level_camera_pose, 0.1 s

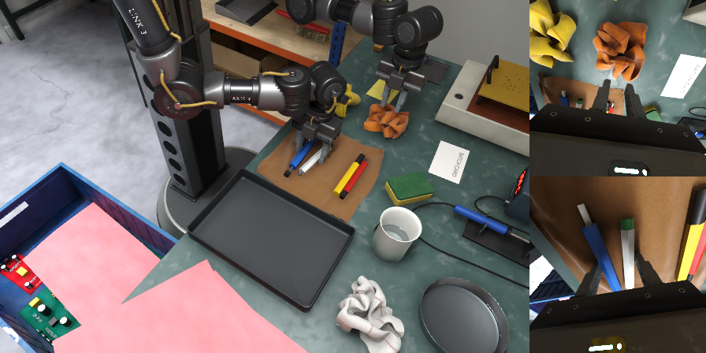R 119 722 638, -6 99 -9, 82 0 -57, 60. L 321 632 720, 0 100 0, 82 0 -57, 27. Base. Camera 741, 0 79 61, 100 0 0
R530681409494599491582500443060 L580658430500600500582500443027 B500500500

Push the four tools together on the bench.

R530680409494599491582500443058
